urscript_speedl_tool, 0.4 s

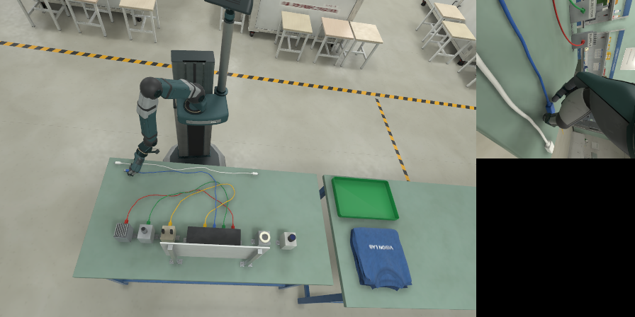R -440 1413 706, -63 78 2, -3 0 -100, 18, tips 15 24 124, 16 70 126, 7 43 74. Base. Camera 2248, 12 85 51, 99 -14 0

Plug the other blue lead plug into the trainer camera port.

speedl(in_tool([0.000, 0.000, 0.003, 0.00, 0.00, 0.00]), a=5)
rq_move(225)
set_thumb([0.000, 0.011, 0.000])
set_index([0.000, -0.012, 0.000])
set_middle([0.000, 0.000, 0.000])
set_base([0.000, 0.000, 0.000])
